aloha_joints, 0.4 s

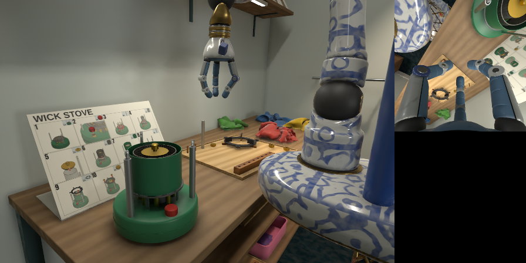R joints 89 15 122 117 -13 71 26, 353 123 325, 1 1 -100, 98 19 1, 33, tips 0 -25 147, 21 12 147, -21 12 146. Torso joints 574. Base. Camera -51 717 394, 60 -76 -25, -78 -63 1
[1.562, 0.255, 2.126, 2.037, -0.227, 1.233, 0.461, 0.23, 0.000, -0.025, 0.147, 0.021, 0.012, 0.147, -0.021, 0.012, 0.146, 0.574, 0.000, 0.000, 0.000]

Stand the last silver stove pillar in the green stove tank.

[1.395, 0.137, 1.696, 1.957, -0.147, 1.199, 0.155, 0.21, 0.000, -0.023, 0.146, 0.020, 0.011, 0.147, -0.019, 0.012, 0.146, 0.573, 0.000, 0.000, 0.000]
